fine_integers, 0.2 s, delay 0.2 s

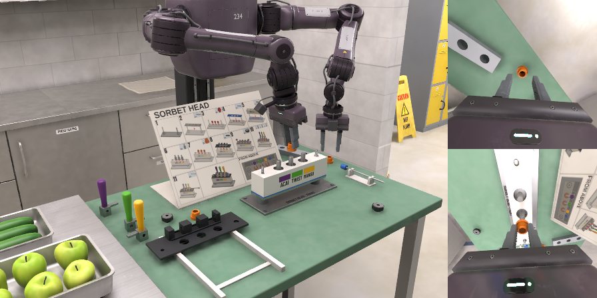R 476 -23 169, 0 21 -98, -100 0 0, 22. L 379 263 58, 0 0 -100, 71 71 0, 42. Base. Camera 1336 -859 604, -77 53 -36, 57 82 -2
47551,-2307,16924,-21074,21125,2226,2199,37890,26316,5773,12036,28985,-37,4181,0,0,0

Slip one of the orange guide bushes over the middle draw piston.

47550,-2420,14180,-21062,21115,2243,895,37883,26338,5767,12033,28992,-30,4181,-5,-6,-3
